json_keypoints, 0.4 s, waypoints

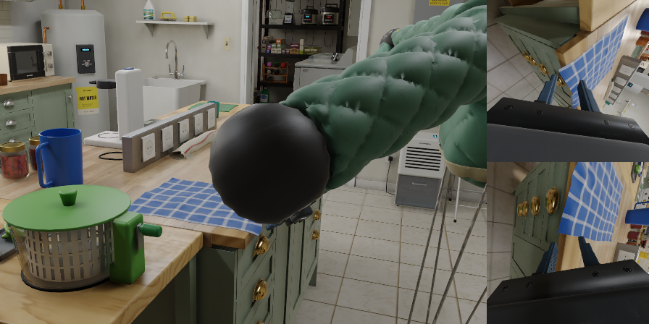R 528 -209 968, 61 37 -70, 60 37 71, 40. L 526 121 969, 60 -38 -70, 59 -38 71, 40. Base. Camera 250 1111 1400, 31 -91 -28, -94 -33 2
{"right": {"points": [455.3, -253.8, 1052.2, 510.3, -220.5, 946.6, 546.2, -198.5, 989.3]}, "left": {"points": [453.5, 167.1, 1053.4, 543.4, 109.7, 990.7, 507.9, 132.3, 947.9]}, "base": [0.0, 0.0, 0.000]}

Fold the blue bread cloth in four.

{"right": {"points": [428.1, -265.2, 988.6, 510.3, -214.8, 909.7, 533.4, -200.9, 971.1]}, "left": {"points": [426.4, 179.3, 990.2, 530.5, 113.2, 972.6, 507.8, 127.7, 911.2]}, "base": [0.0, 0.2, 0.000]}
